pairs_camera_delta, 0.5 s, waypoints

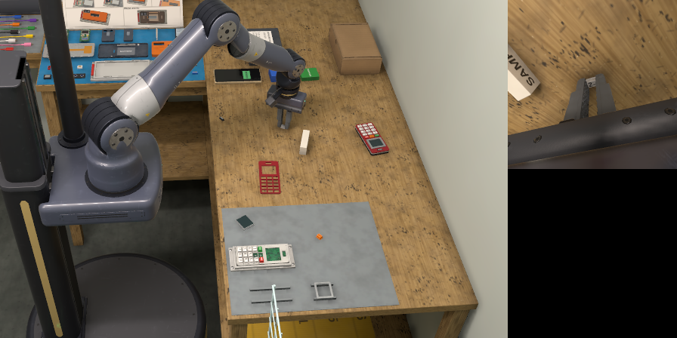R 92 -140 2154, -5 72 70, -94 -28 21, 13. Base. Camera 1410, 4 -72 -70

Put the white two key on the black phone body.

position x=+0 y=-6 z=-13 rotation rx=+0.0 ry=-0.7 rz=-0.7 grip=-3 | base forward=+0 left=+0 turn_left=+0.0
